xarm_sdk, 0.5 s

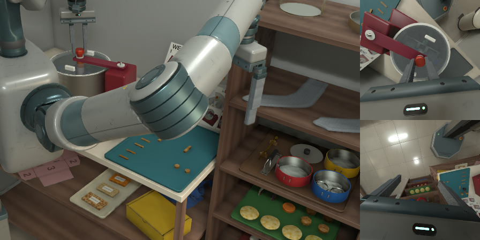R 400 -451 496, 0 0 -100, 0 100 0, 128. L 429 426 292, 0 1 -100, -94 33 0, 33. Base. Camera -260 -1080 1012, 54 66 -53, 80 -60 7
right.set_servo_cartesian([399.6, -450.9, 495.9, 179.9, -0.1, 180.0])
right.set_gripper_position(850)
left.set_servo_cartesian([428.9, 426.2, 292.4, -179.9, 0.5, -109.6])
left.set_gripper_position(219)
base.move(0.0, 0.0, 0.0)

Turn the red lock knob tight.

right.set_servo_cartesian([401.0, -450.0, 495.7, 179.9, -0.1, 180.0])
left.set_servo_cartesian([428.9, 425.4, 292.3, -179.9, -0.3, -109.7])
left.set_gripper_position(318)
